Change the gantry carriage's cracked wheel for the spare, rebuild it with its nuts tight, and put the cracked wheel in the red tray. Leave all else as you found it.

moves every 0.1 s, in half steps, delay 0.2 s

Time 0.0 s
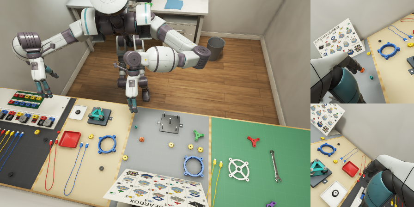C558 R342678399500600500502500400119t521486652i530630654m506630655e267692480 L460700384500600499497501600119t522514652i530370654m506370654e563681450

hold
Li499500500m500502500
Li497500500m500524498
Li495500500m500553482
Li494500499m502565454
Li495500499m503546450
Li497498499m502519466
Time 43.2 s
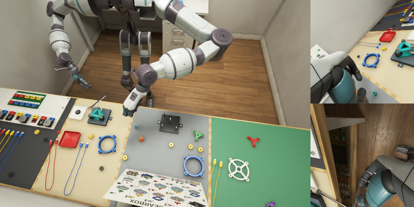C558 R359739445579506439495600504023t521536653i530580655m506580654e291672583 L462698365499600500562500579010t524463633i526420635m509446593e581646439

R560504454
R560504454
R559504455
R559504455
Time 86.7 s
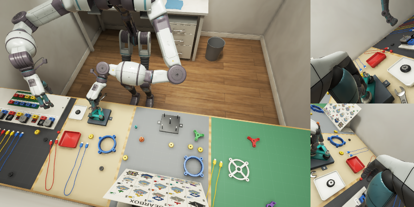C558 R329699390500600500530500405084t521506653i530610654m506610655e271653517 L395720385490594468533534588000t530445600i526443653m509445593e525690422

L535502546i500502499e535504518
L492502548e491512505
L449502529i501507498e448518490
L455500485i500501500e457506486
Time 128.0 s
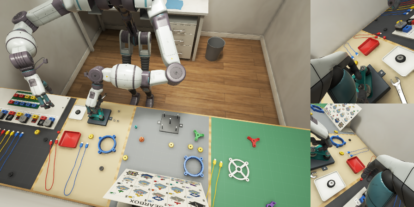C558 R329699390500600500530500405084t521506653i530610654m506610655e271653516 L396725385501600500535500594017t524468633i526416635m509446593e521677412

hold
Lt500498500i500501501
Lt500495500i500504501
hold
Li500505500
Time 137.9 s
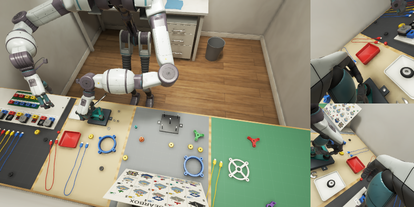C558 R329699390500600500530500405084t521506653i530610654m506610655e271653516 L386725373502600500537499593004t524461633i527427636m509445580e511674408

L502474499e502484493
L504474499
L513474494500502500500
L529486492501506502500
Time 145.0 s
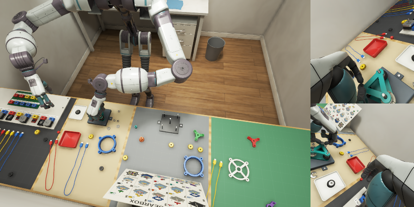C558 R329699390500600500530500405084t521506653i530610654m506610655e271653516 L403722370500600500543500590004t525462634i528428636m509446581e529669411

L523482507500490500500m500499499
L541492513500484500500
L566498518499474498500e544500519
L586498523499466498500e554498526
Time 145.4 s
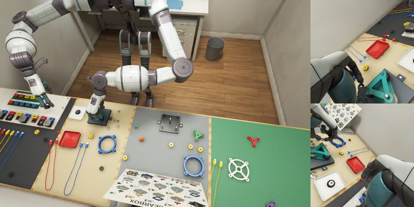C558 R329699390500600500530500405084t521506653i530610654m506610655e271653516 L405717370500600500540500592005t525462634i528428636m509445579e531668411

L594502527500464497500e558502530
L592508528502464499500e555506533
L579526524502468499500e546512532
L565550520500474497500e536520532
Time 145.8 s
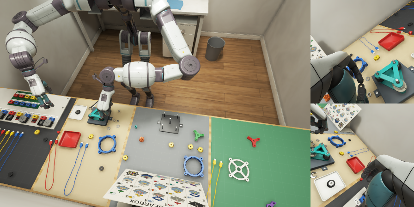C558 R329698390500600500530500405084t521506653i530610654m506610655e271652516 L421717375500600499520501598005t525462634i528428636m509444579e541668416

L540574511500484497500e518530529
L518588506e506534523
L504582502e498530517
L500566500e496524514
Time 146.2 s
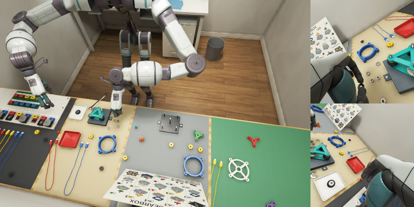C558 R329698390500600500530500405084t521506653i530610654m506610655e271653516 L434726379501600499502501600005t525462634i528428636m509444579e549672423

L500544500e496516508
L500528500
L501514502
hold
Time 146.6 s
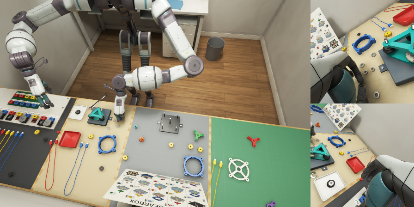C558 R329698390500600500530500405084t521506653i530610654m506610655e271653516 L435739379501600500501500600005t525462634i528428636m509444579e549677425

hold
hold
Lt500496498i500504498
L500498500t499500500i500501500
L500496500t500501500i500499500
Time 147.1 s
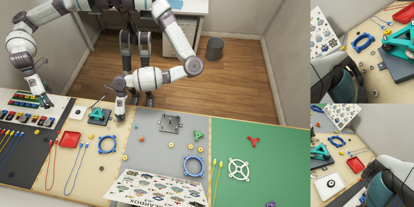C558 R329699390500600500530500405084t521506653i530610654m506610655e271653516 L435741379501600499501500600005t525462634i528428636m509444579e549678426

R504500499 L500492500
R527504496500506500500 L500474500t500502500i500498500
R558510492500512500500 L500450500t500504500i499493500m500501506
R588514488500518500500 L506424495500504500500t500506499i498491499m500500507e513464487
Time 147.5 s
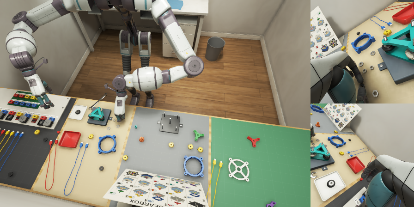C558 R329699390500600500530500405084t521506653i530610654m506610655e271653516 L435741379501600500501500600006t524462634i528427636m509444579e549678426

R608516484500522500500 L517408489500510500500t500506499i498491499m500500507e528448490
R617516482500526500500 L536408481500524500500t500502500m500500507e557432503
R620518483498526501500 L554418474500536500500i500498500m500501506e579424521
R618520484498524501500 L567426469501544502500t500499500m500501505e593418535
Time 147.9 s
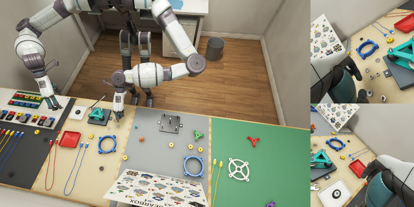C558 R345701387500600500519500402084t521506653i530610654m506610655e276662507 L436727378501600499504501600016t524468633i526418635m509445586e552671424

R618516484498524501500 L573428466500548503500
R617518482501524502500e581564406 L575432465500550503500
R615518484501524502500e588558408 L573434464501550502500
R605522484500522500500e587552419 L563444467503542503500
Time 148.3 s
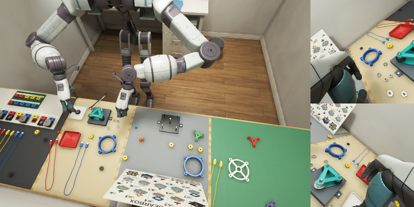C558 R369705384500600500500500400084t521506653i530610654m506610655e288678489 L448711372501600498533501595016t524468633i526416635m509446592e568655430

R592530487498520501500e581548437 L548460477503532503500
R562542491498512501500 L526476487501518502500
R535550495500506500500 L509488492
R510540500
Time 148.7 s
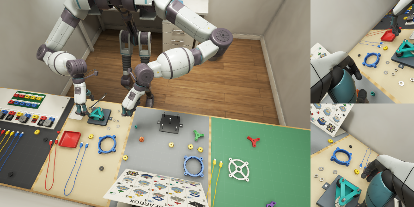C558 R391710380500600500484500401084t521506653i530610654m506610655e306689473 L461700366500600499559501581016t524468633i526416635m509446593e580643438

hold
R500500500498500501500
R501500502
hold
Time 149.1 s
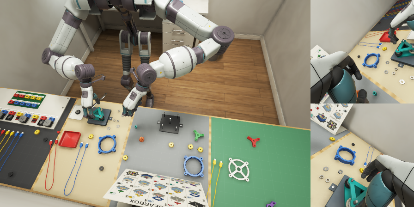C558 R395716379500600500481500402084t521506653i530610654m506610655e310693472 L462698365500600499561501579016t524468633i526416635m509446593e581642439

R500502500
R498516501
R498530501
R500540500
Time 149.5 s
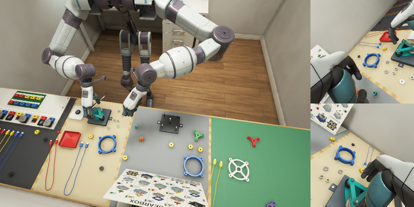C558 R396716379500600499481499402084t521506653i530610654m506610655e310693472 L462698365500600499561501579016t524468633i526416635m509446593e581642439

R502536499
R500524500
hold
hold
